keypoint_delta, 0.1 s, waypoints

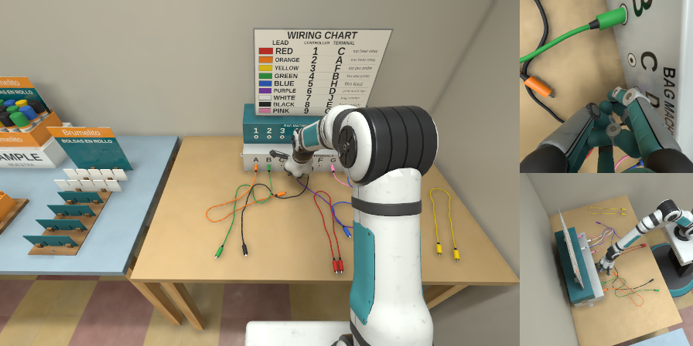R 141 682 668, 1 94 33, 95 -10 29, 19, tips 0 24 108, 16 -6 148, 10 14 148, 5 -10 126, 23 9 79. Base. Head 0 45. Camera 1557, 0 71 71, 100 0 0

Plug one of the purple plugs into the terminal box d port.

R500500499494500499505499503t500503491i495503500m500494499r506494489l498497514 B500500500 E498502
